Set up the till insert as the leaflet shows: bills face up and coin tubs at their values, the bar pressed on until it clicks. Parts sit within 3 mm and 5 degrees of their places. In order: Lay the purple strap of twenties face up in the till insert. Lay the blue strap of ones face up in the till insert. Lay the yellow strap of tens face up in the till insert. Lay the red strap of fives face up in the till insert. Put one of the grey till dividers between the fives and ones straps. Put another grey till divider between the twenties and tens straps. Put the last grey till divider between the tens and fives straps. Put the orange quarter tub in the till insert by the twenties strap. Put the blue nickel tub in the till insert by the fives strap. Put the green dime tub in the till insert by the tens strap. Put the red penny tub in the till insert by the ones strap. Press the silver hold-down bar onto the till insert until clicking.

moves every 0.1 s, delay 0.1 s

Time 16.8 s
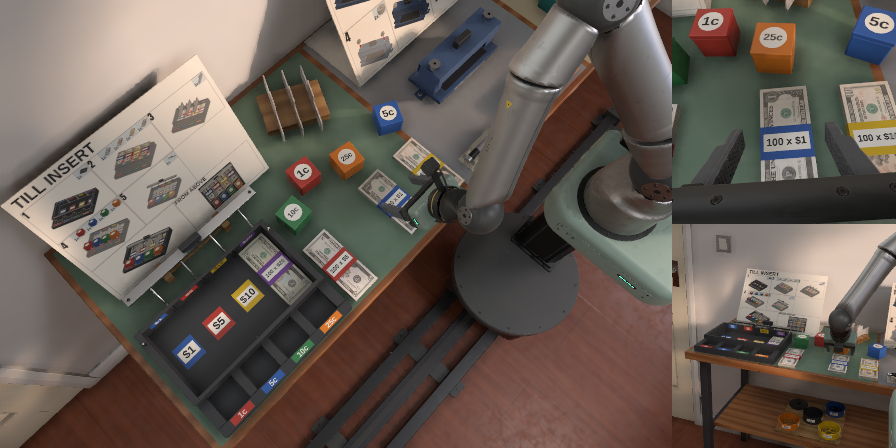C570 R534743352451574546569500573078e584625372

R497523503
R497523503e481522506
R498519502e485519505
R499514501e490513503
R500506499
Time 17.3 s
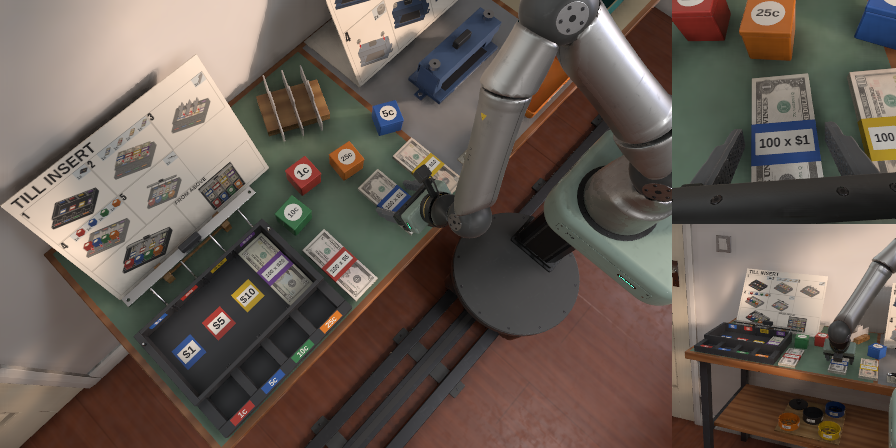C570 R533754354451574546569500573078e576635374

R500502500
hold
R500500500500500500486
hold
hold
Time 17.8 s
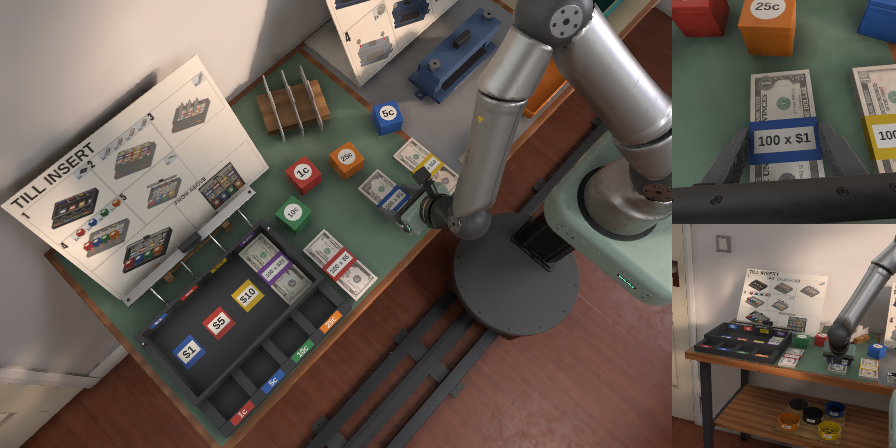C570 R533754354451574546569500573066e575635374

hold
R500498500
R500487500
R500475500
R498464498e527470495
R493460495e529470493
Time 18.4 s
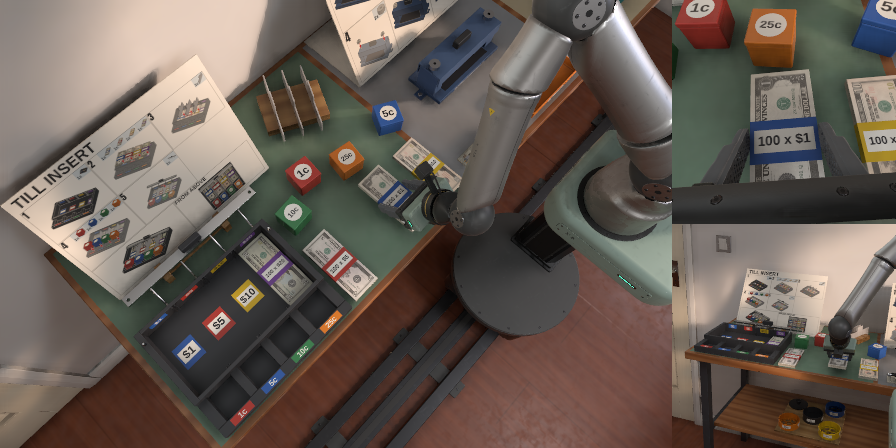C570 R533747354451574546569500573066e580630373

R480468488e515483490
R467481479e495500488
R459493473e480513488
R458499472e474520488
R457500472e473522486
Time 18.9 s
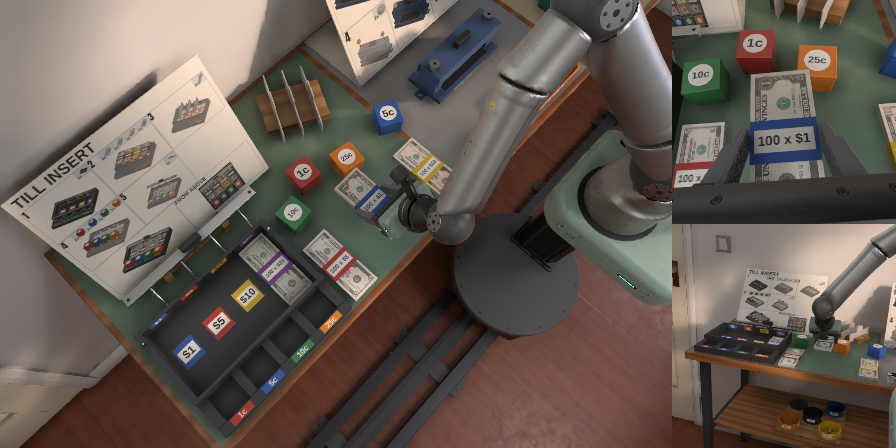C570 R517735344451574546569500572066e583625368

R457500472500500500500e474523485
R458501472e475524483
R458501473e476525481
R458500473500500501500e478525479
R457500472e478527477
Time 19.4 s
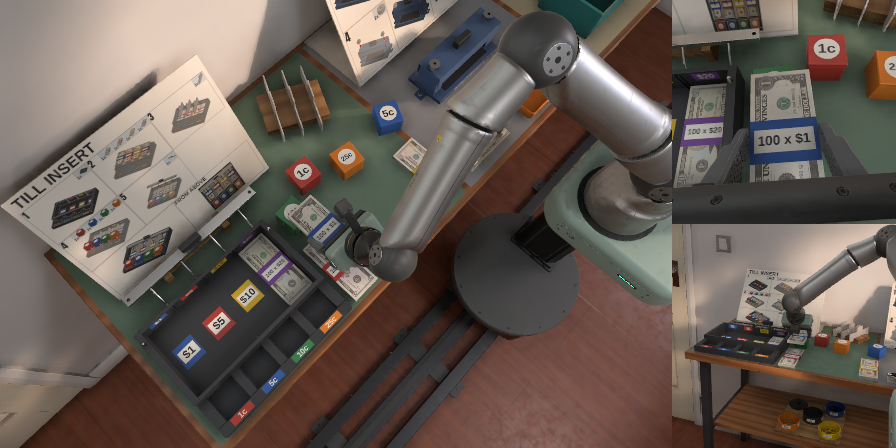C570 R491736327452574547569500572066e566640357

R457500472500500501500e479529475
R457500472e481529473
R458501472500500501500e483531471
R460501474e485532470
R468500480
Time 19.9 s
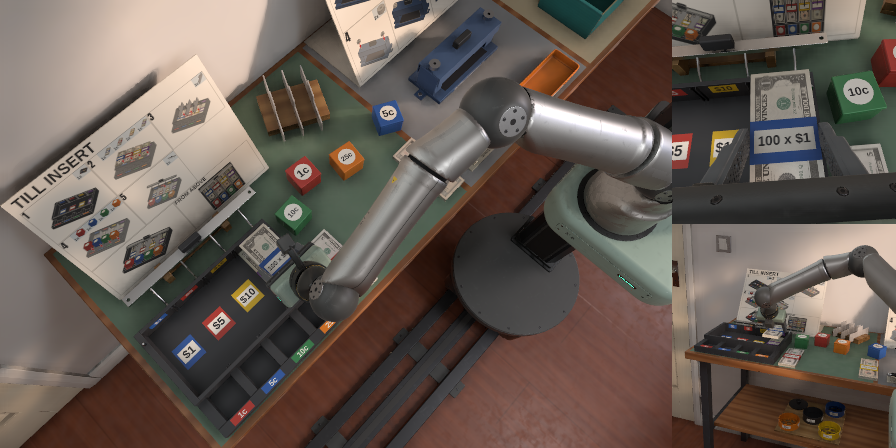C570 R468736312452574547570500571066e556657342

R478499486500500501500
R489499493
hold
hold
R499499500
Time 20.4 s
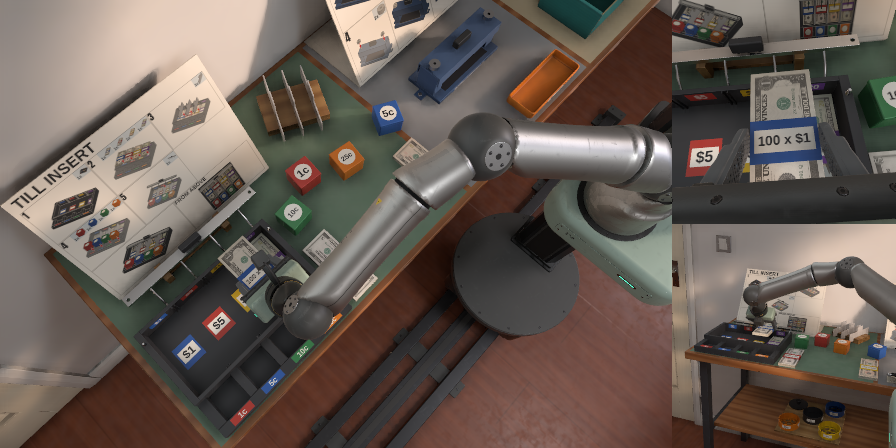C570 R462736308452574547570500571066e555662337

hold
R500500500
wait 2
B504500500
B515500500
B529500500
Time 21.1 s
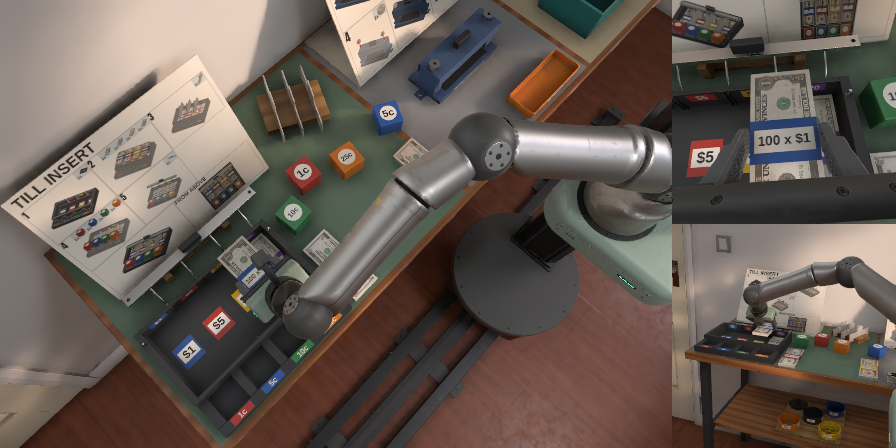C570 R461736308452574547570500571066e553662335

B542500500
B551500500
B557500500
B557500500
B554500500
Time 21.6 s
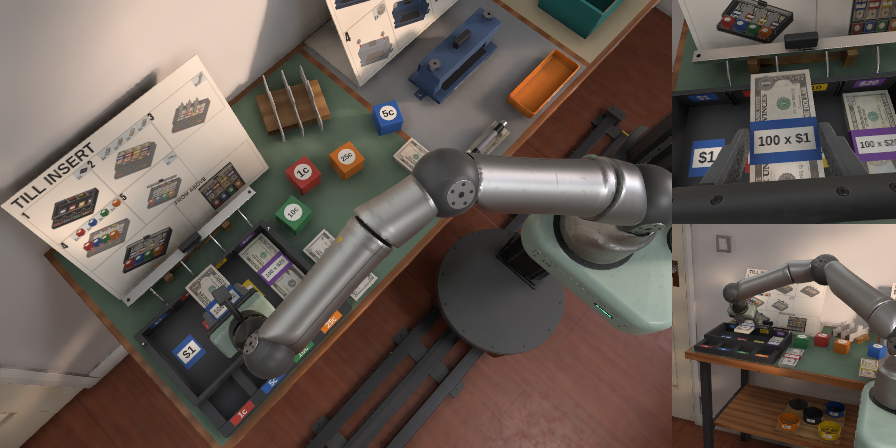C570 R443736289452574547570500571066e534662315

B546500500
B535500500
B521500500
hold
hold
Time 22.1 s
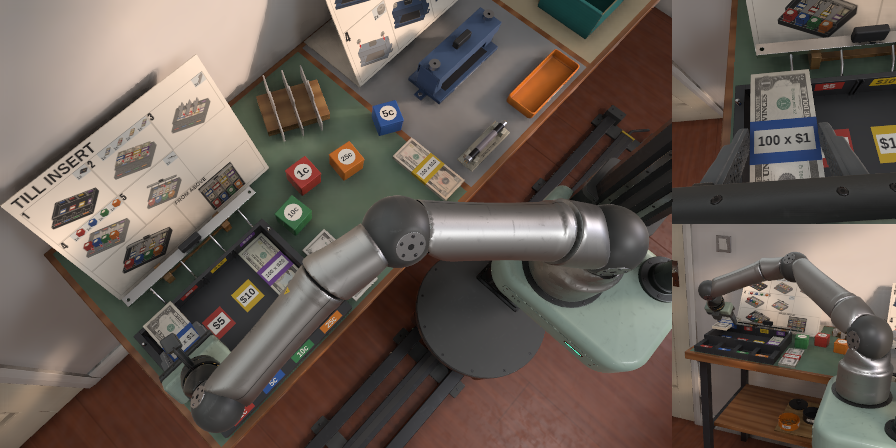C570 R429736275452574547570500571066e522662303

R504503501496500496500 B500500500
R505508501492500492500
R503511502490500490500
R501512502489500490500
R499515501492500492500
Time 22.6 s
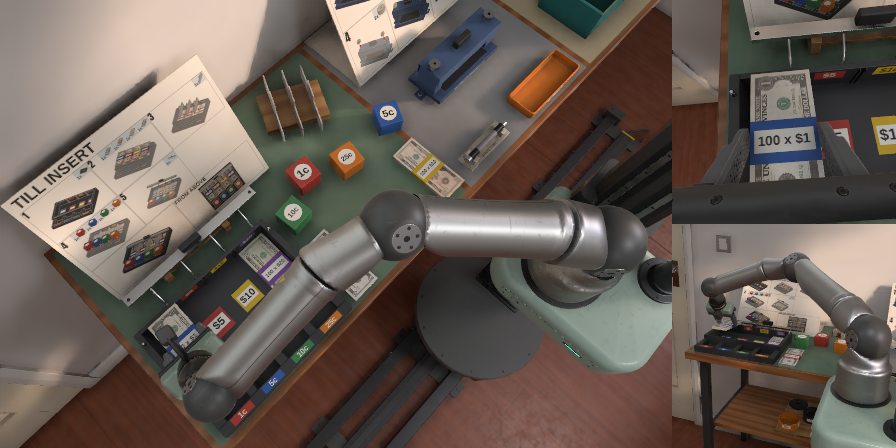C570 R431740276461584538570500571066e521665308

R499517501496500496500
R499515500
R499512501501500501500
R500511500504500503500
R501509499506500506500e499503495
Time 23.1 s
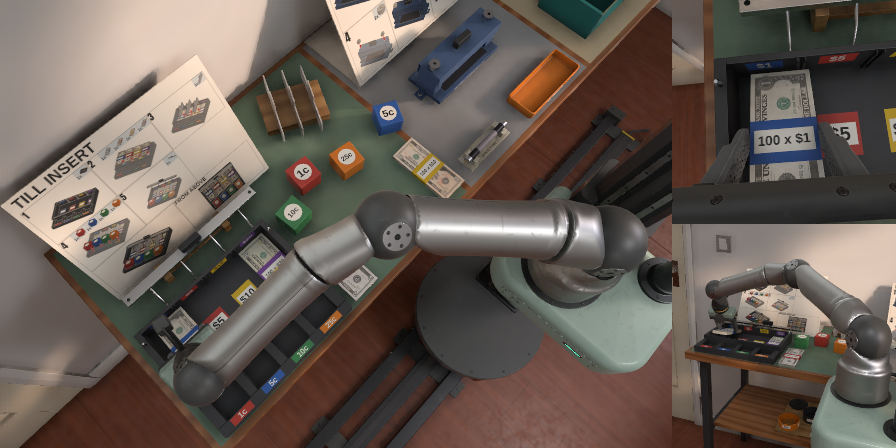C570 R430748276465587534570500571066e520669308

R501508499507500508500
R500507500508500509500
R500507500508500508500
R500506499507500506500
R500504500504500504500
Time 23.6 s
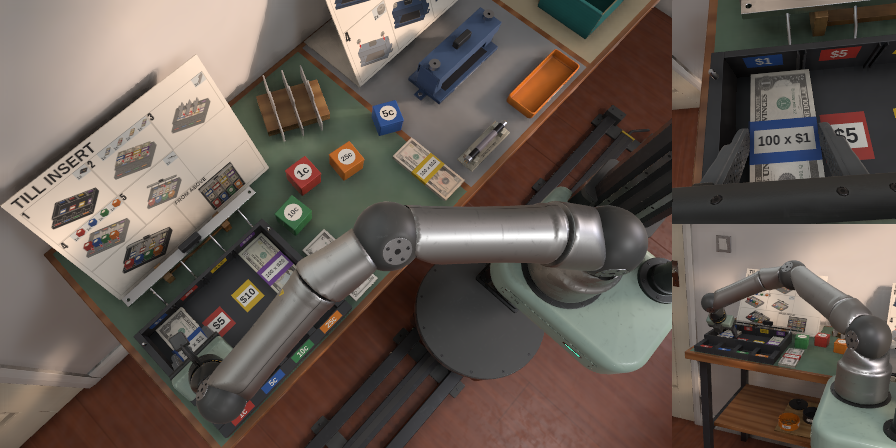C570 R431752276454577544570500571066e520670304

hold
hold
hold
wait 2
R501499501
hold
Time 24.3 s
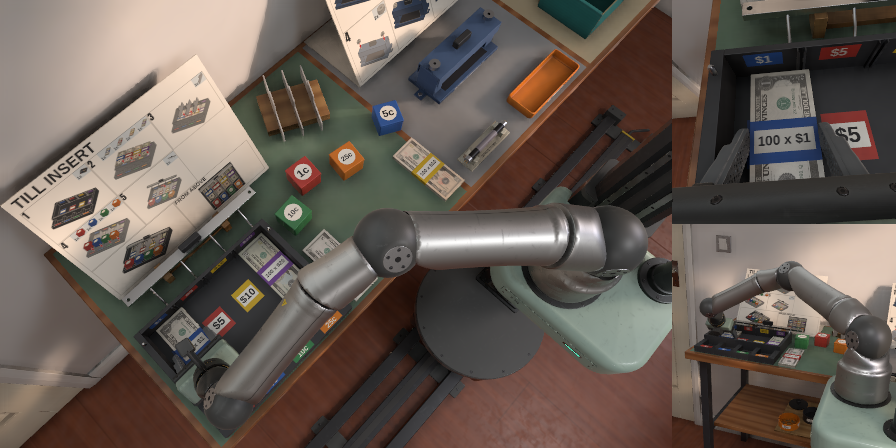C570 R431753276452574547570500571066e520670302

hold
hold
R500500500500500500503
hold
R500499500
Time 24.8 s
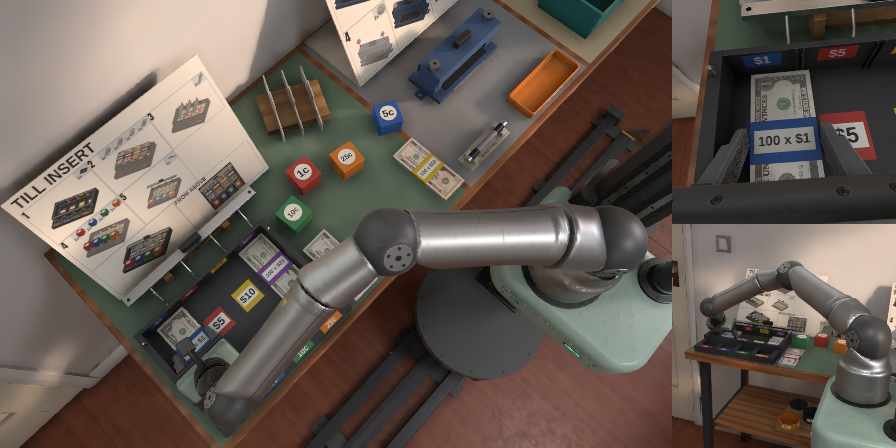C570 R431753276452574547570500571069e520670303

R500492500
R500486500
R504488504
R510494510
R520498521e505481523
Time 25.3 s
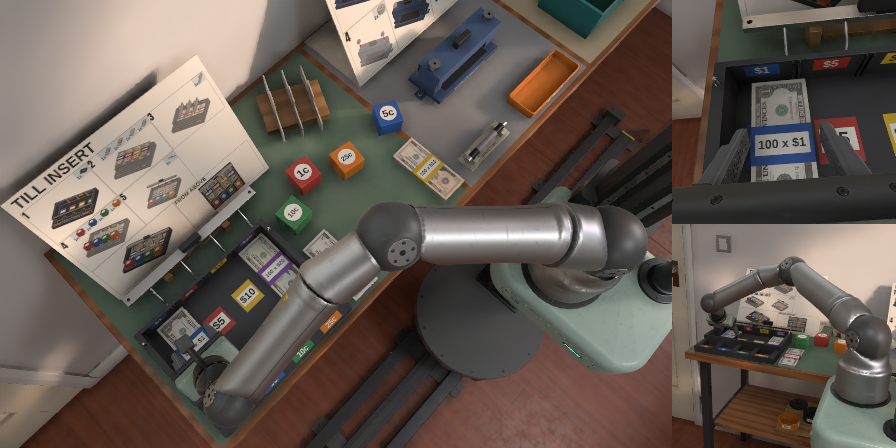C570 R433748278452574547570500571069e521665305

R528501529e508477531
R529503530e509478528
R524505524e507484521
R513509514
R503511504
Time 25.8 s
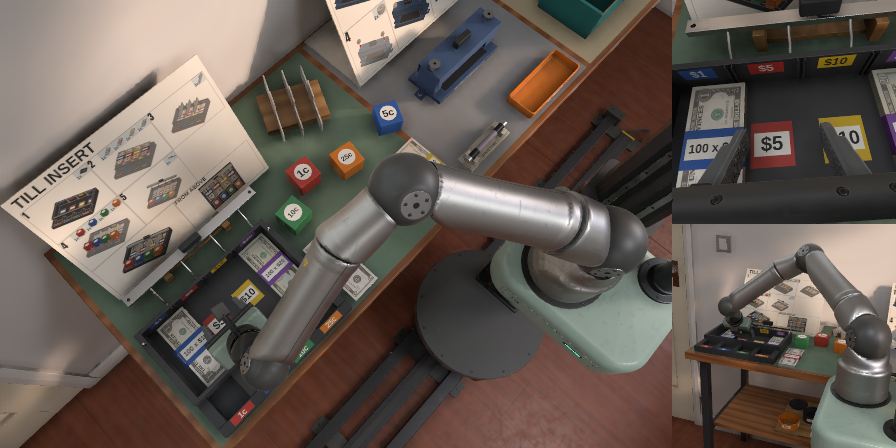C570 R445750291451574547570501571069e525655318

R497509496
R494504493
R492501492
R492501492
R495500495
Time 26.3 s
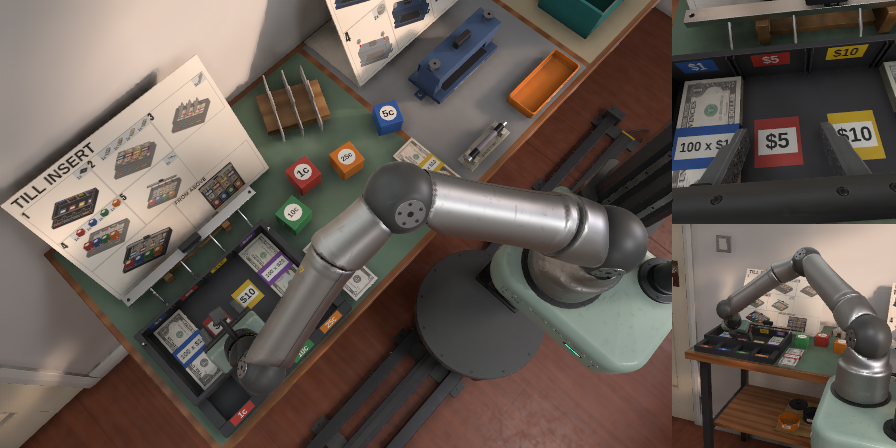C570 R442753288452574547570500571069e523659314

hold
hold
hold
R501496501
R502490502
R502481502
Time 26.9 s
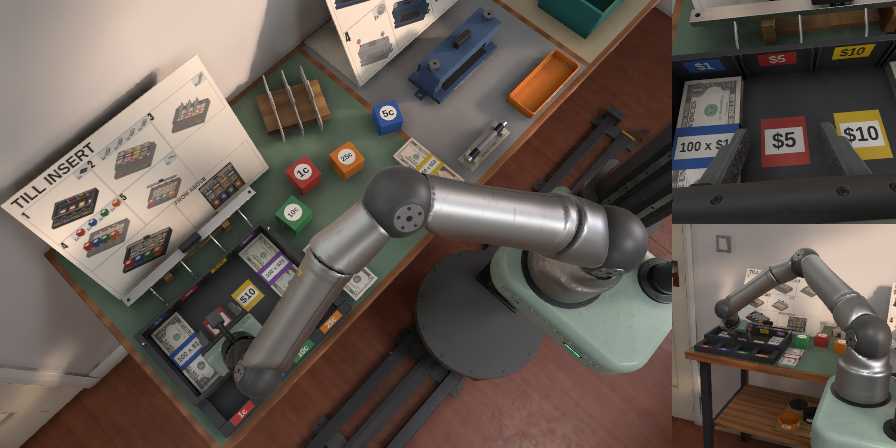C570 R442752287452574547570500571069e523659314

R501474501e506486505
R502466501e509482507
R507462503e513476509
R521470510499500499500
R534483517
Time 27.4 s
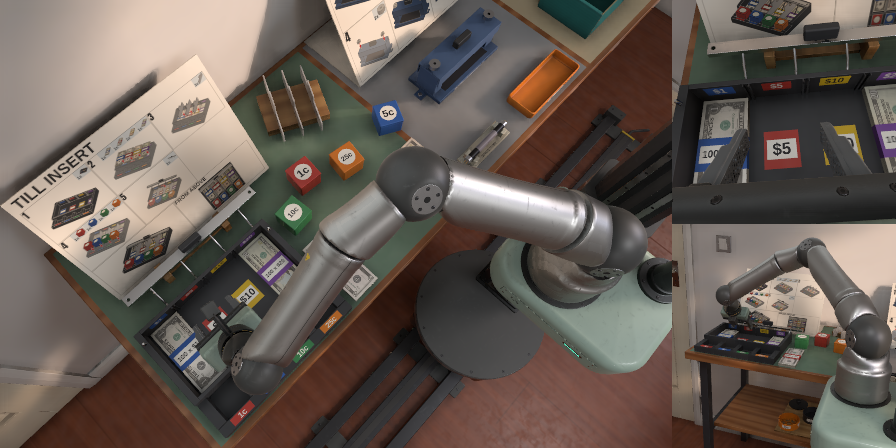C570 R444737288452574547570500571069e528649317

R541494520499500499500e521471520
R545499520499500498500e522474520
R545501521499500498500e523476519
R545501521499500499503e524477517
R545502521499500498500e524477514
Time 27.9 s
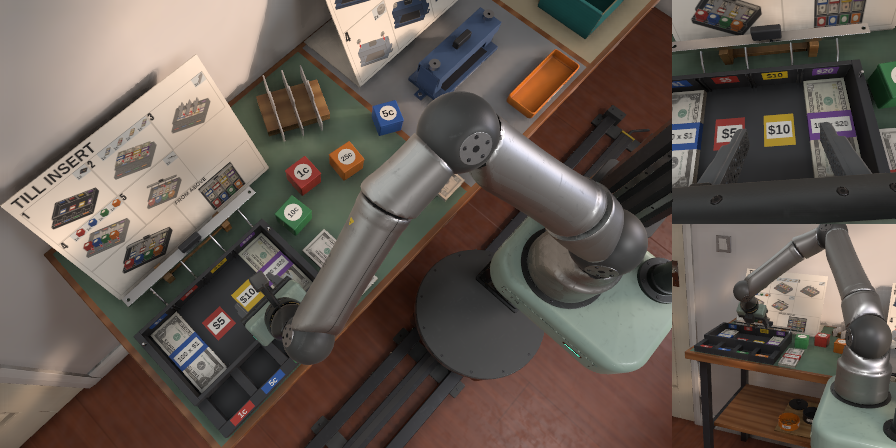C570 R466732299453576545570500572069e540633328

R545502522499500498500e525478512
R544502521499500498500e526479511
R542502520499500498505e526481509
R533501515e521485506
R523500510499500499500
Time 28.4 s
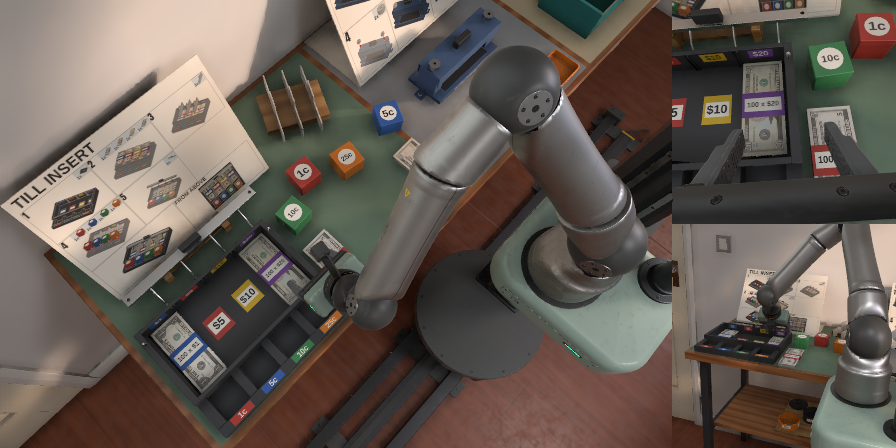C570 R492733311454578543569500572077e556620334

R511501505
hold
hold
R500500500
hold
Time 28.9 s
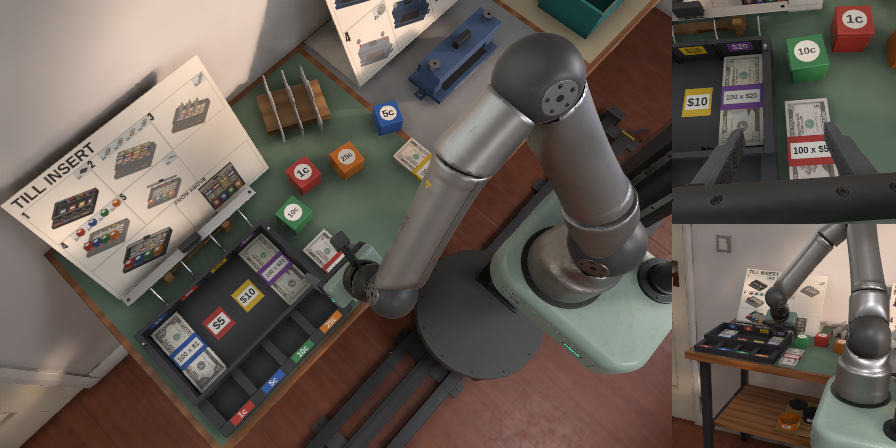C570 R496733313455578543569500572077e558619335

B494500500
B484500500
B473500500
B463500500
B454500500
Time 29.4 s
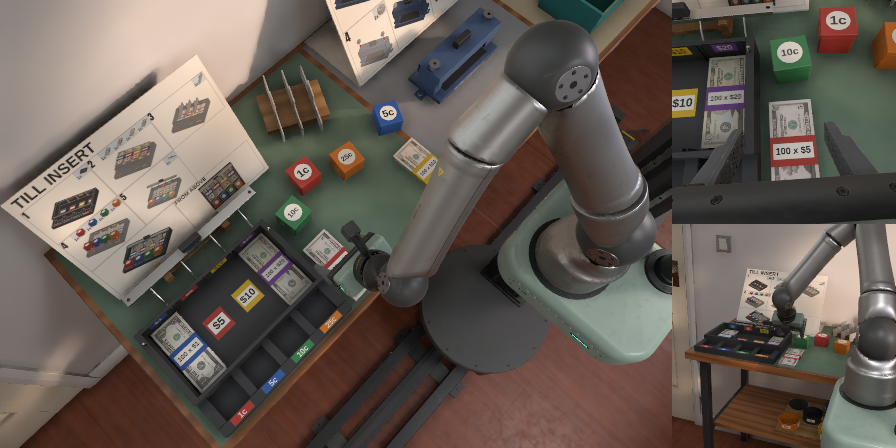C570 R504733320455578543569500572077e566619342

B446500500
B440500499
B436500499
B435500500
B435499500
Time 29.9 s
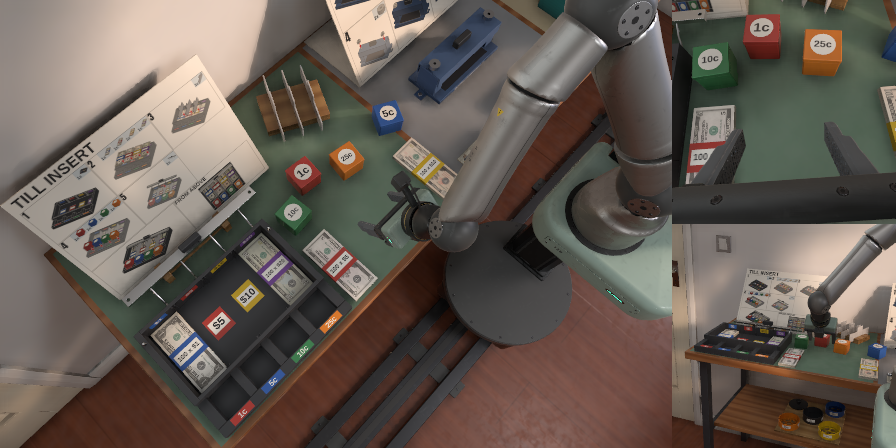C570 R527733344455578543569500572077e589619366

B438499500
B442500500
B447500500
B455500499
B464500499
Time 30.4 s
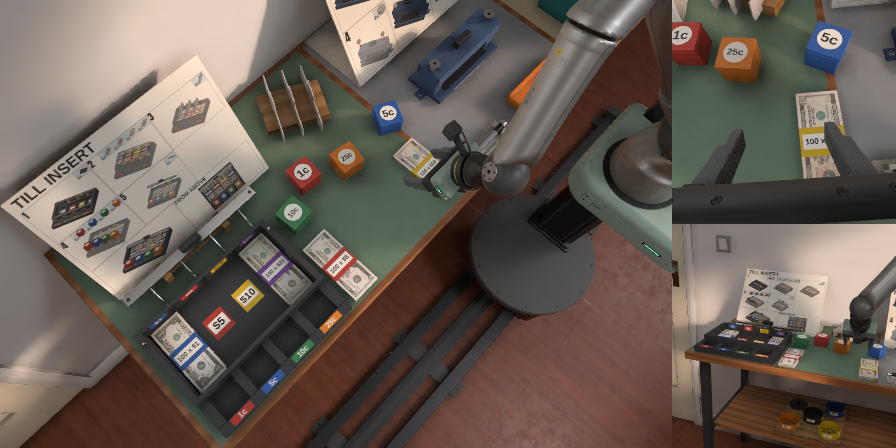C570 R549733366455578543569500572077e611619388

B474500500
B484500500
hold
hold
hold
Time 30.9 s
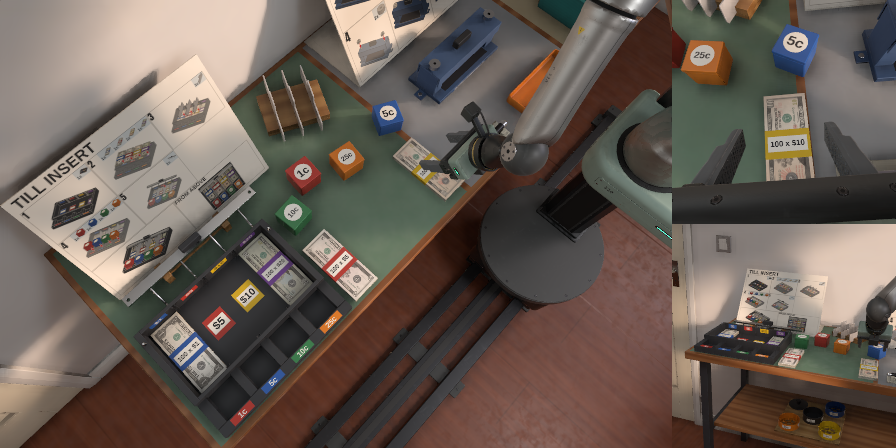C570 R554733372455578543569500572077e616618394

hold
hold
hold
R500509501
R500520502
R499528502
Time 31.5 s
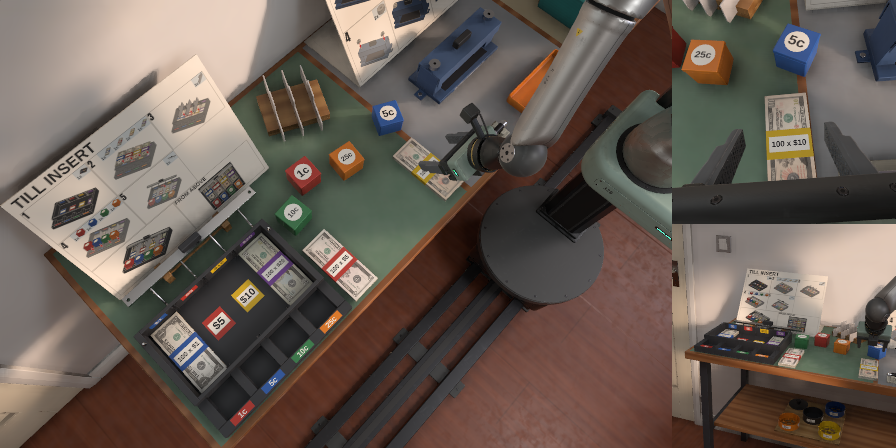C570 R554736372455578543569500572077e613621394

R499531503e476524507
R499531503e476525507
R498529503e479523505
R498522501e484518503
R499515501
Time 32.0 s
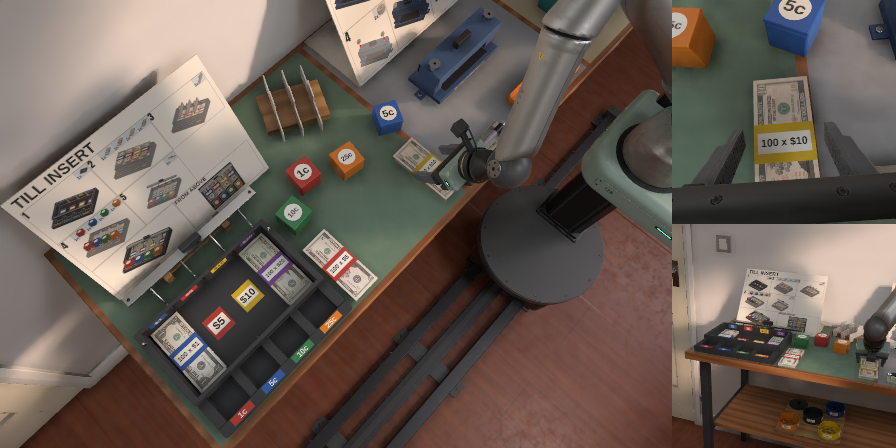C570 R553751373455578543569500572077e602632397

R500507501
hold
hold
R500499500500499500487
hold
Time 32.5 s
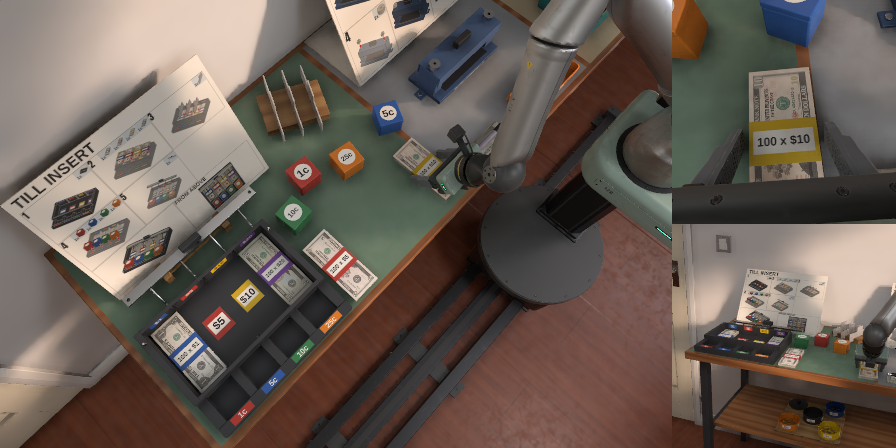C570 R553755374455578543569500572077e600635397

R500500500500500500500
hold
R500498500
R500486500
R500473499
R497462498e526472496
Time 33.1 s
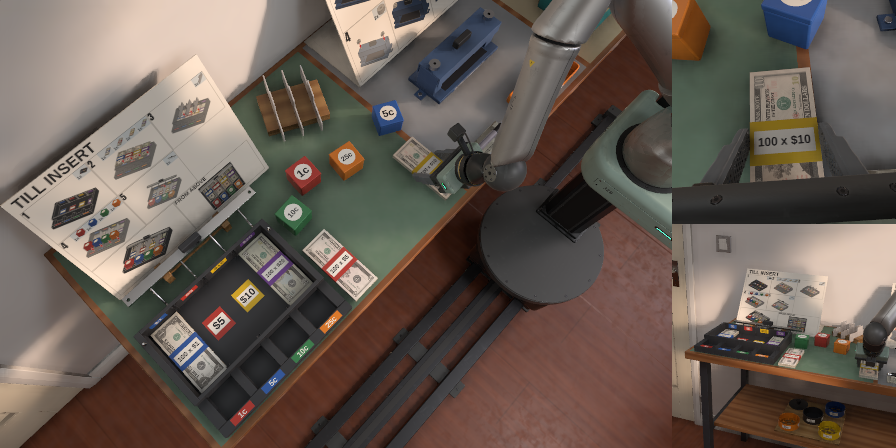C570 R553750374455578543569500572066e604630396

R490459496e526474496
R475469488e509490493
R460484480e488508491
R452496477500501500500e475519490
R452499477e472524488
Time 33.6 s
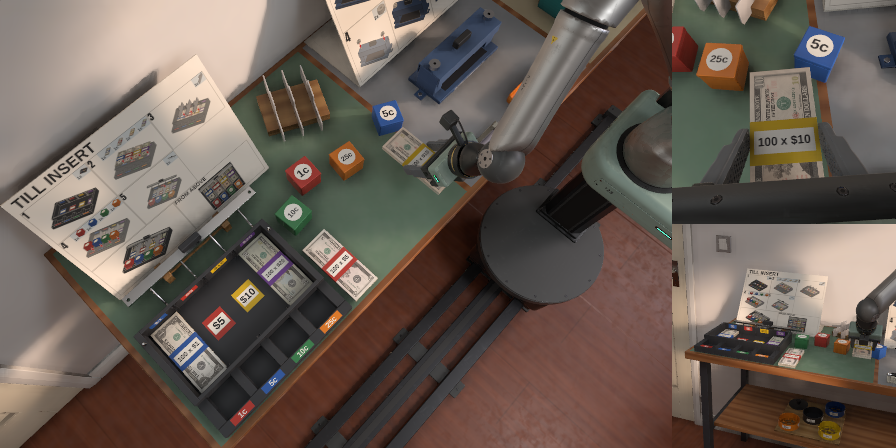C570 R542736369455579543569500572066e608625393

R452501476e472526487
R452501477e473527485
R452501478e475527482
R454501478e477528481
R463501482
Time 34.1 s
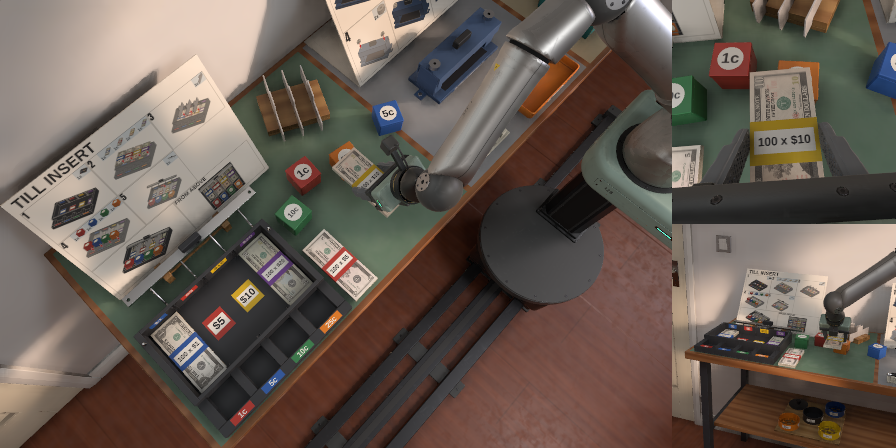C570 R513736355456579543570500572066e590642384

R474501488500500501500
R487500494
hold
hold
B501500500
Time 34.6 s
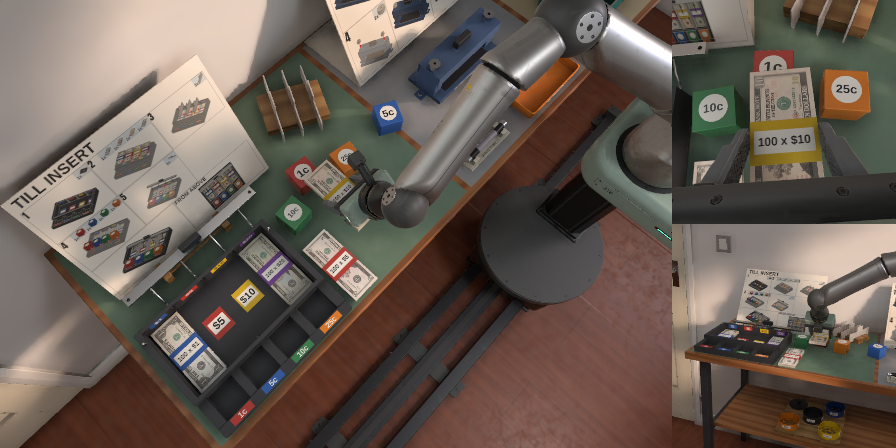C570 R504736350455578543570500572066e587647380

B507500500
B518500500
B531500500
B542500500
B551500500
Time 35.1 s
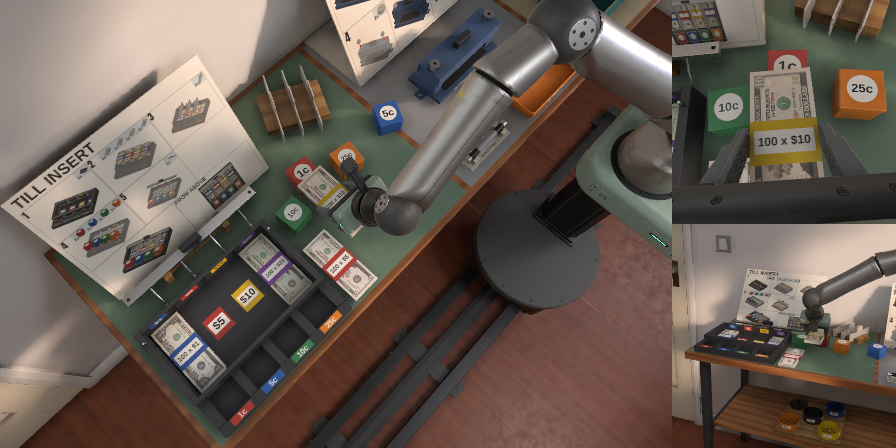C570 R497736344455578543570500572066e579647371

B557501500
B561501500
B563500500
B562500500
B558500500
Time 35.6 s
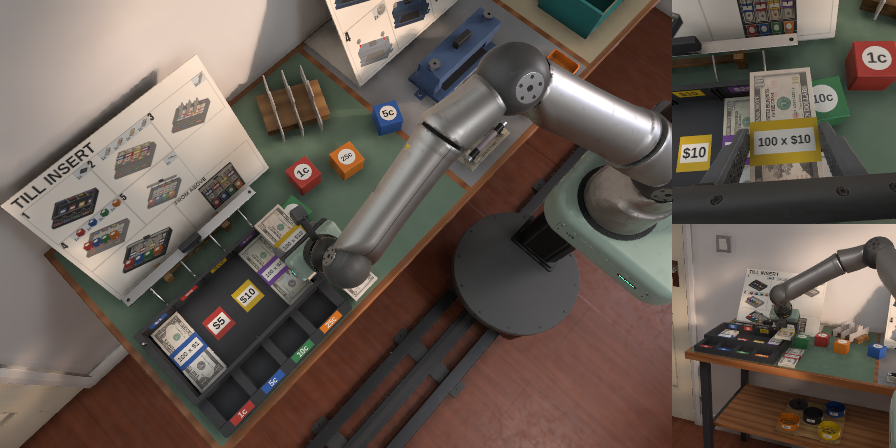C570 R474736320455578543570500572066e555647347

B552500500
B544501500
B533501500
B521500500
R500499501 B509499500
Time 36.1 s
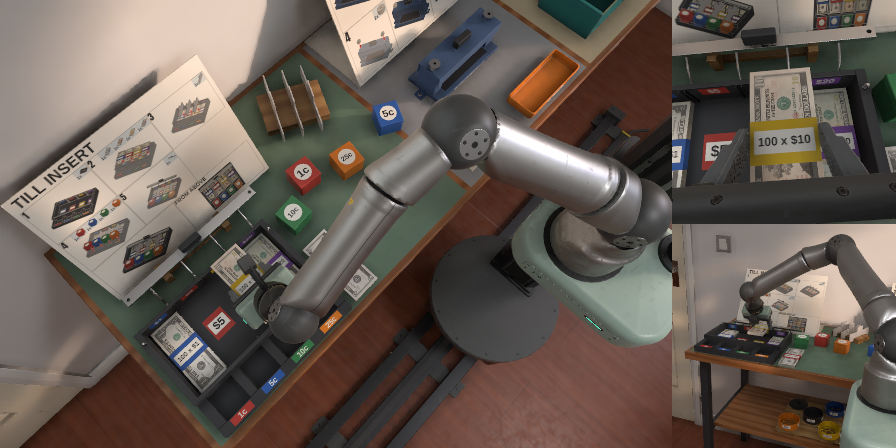C570 R457736302455578543570500572066e540647332

hold
hold
hold
hold
R498509499
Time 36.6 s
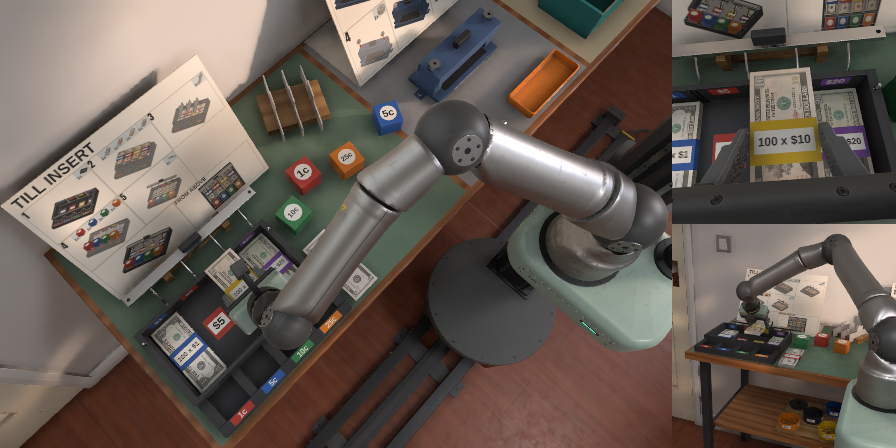C570 R456736302455578543570500572066e540647332

R497518498
R497524498
R499525500
R500524500e493515499
R501520499e494513500
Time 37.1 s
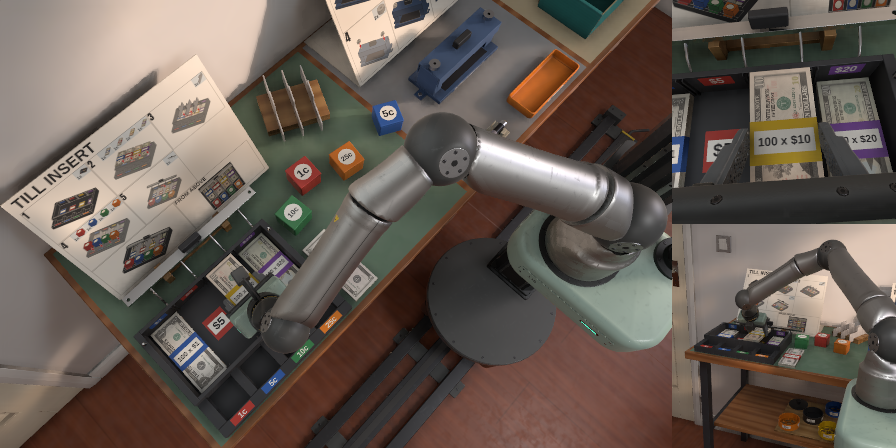C570 R455747301455578543570500572066e536654330

R501515500
R500511500
hold
R500501500
hold
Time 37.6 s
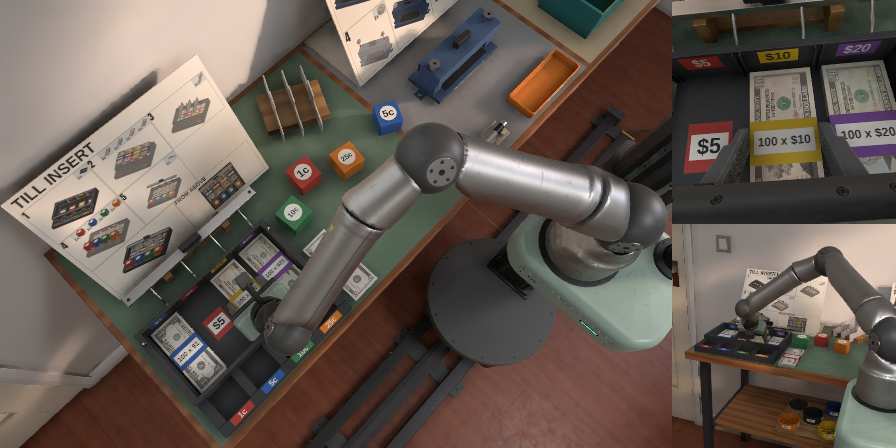C570 R455753301455578543570500572066e534657329

hold
R500500500500500500503
hold
R500494500
R500483500
R500470500
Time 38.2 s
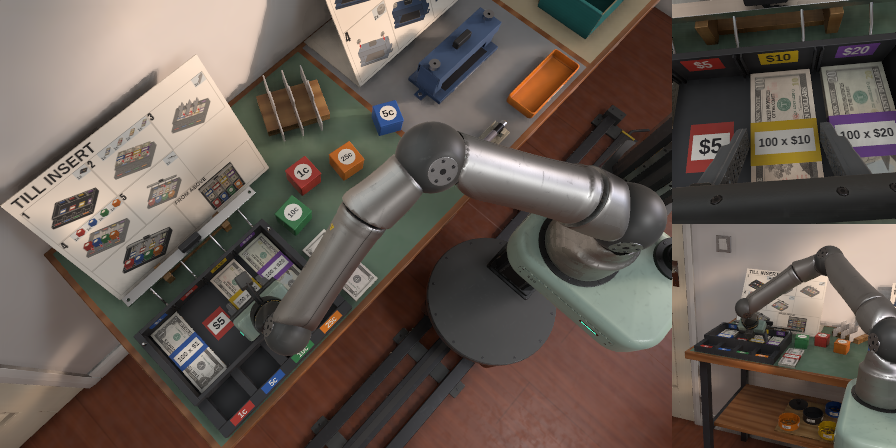C570 R455750301455578543570500572069e535655329

R501462501e510480506
R509462503
R522470507
R534480511
R542492514e522473516
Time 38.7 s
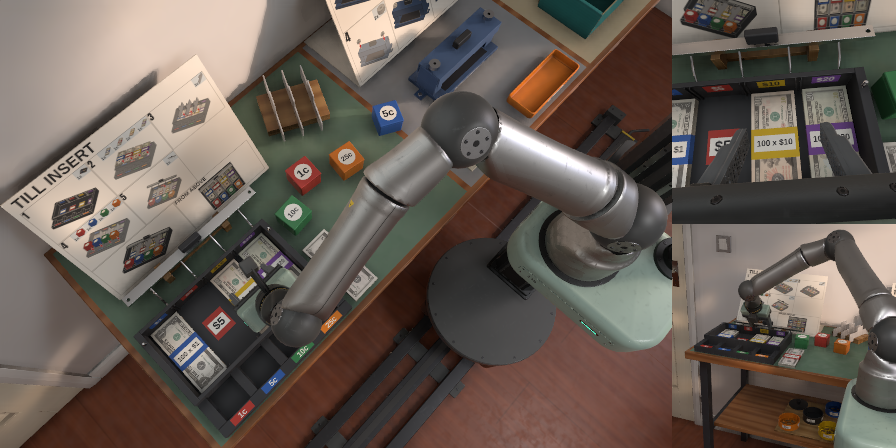C570 R464733304455578543570501572069e544640334

R546499515500500499500e521476515
R546501515e522477512
R546501515500500499503e523477510
R546502515e523478508
R544507514e519483506
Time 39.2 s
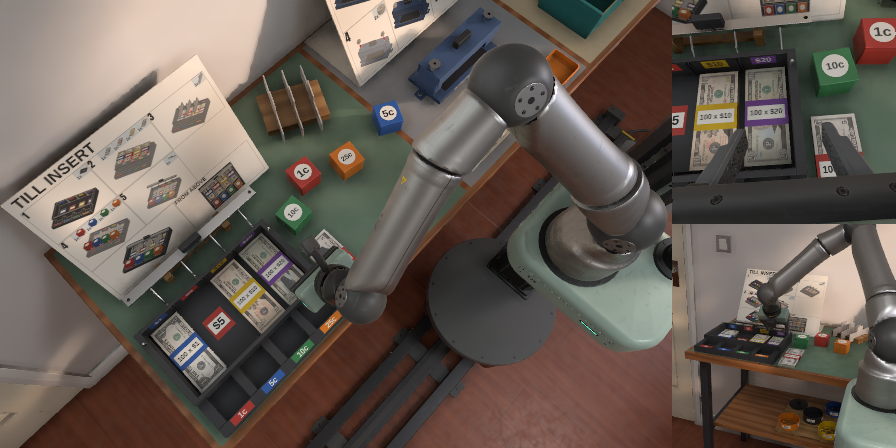C570 R489733312455578543569500572072e557627341

R541516512e511492505
R531521510500501500505e501500504
R519520506
R509515502
R503507501500500499500
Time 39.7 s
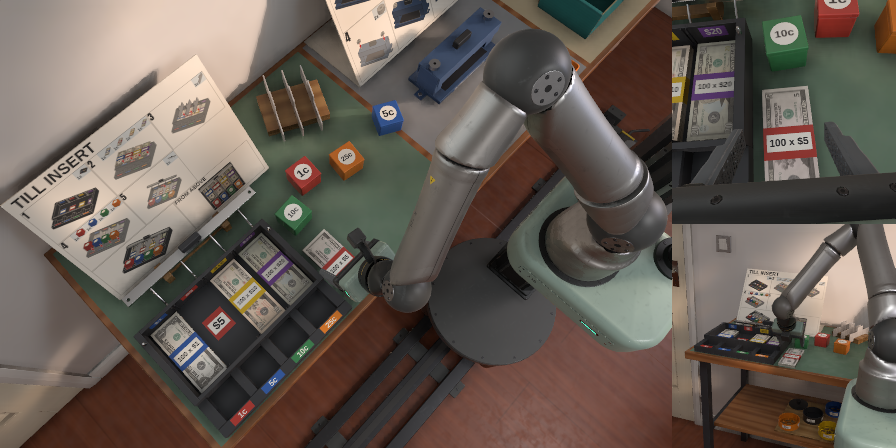C570 R504742316455578543570500572077e558626342

hold
hold
hold
R499508501500500500490
R498517502
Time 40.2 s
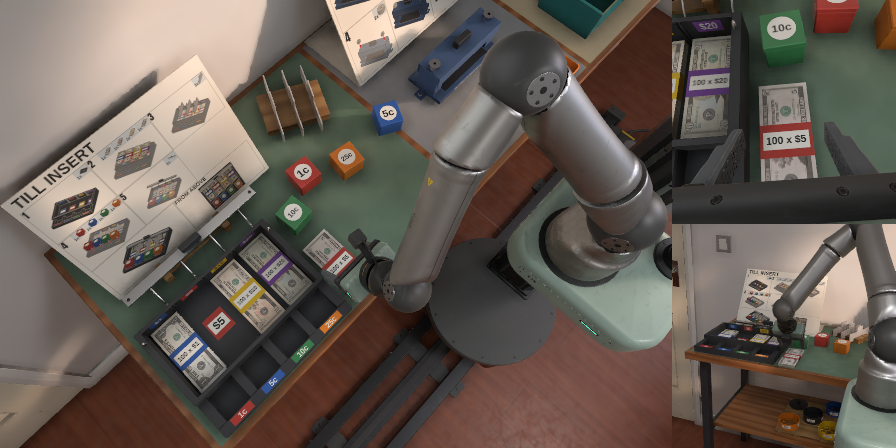C570 R504743317456579543570500572073e557627342

R497523503
R497523503e484519504
R498519501
R499514501
R500507500
